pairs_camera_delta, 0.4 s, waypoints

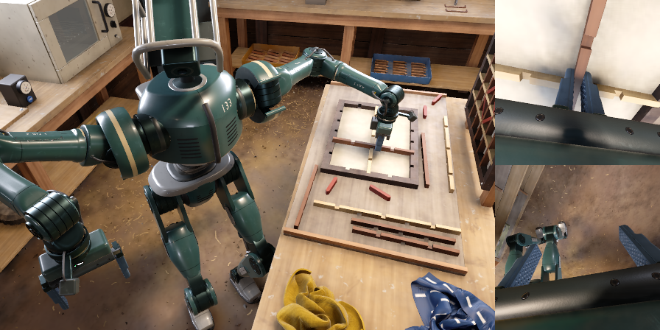R -298 237 726, 5 75 66, -85 38 -37, 110. L 476 -69 1351, 2 74 67, -31 64 -70, 11. Base. Camera 1715, -5 -74 -67

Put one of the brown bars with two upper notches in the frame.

R: position x=+0 y=+0 z=+0 | L: position x=+0 y=+10 z=+9 rotation rx=-0.3 ry=+1.0 rz=-1.0 grip=-11 | base forward=+0 left=+0 turn_left=+0.0
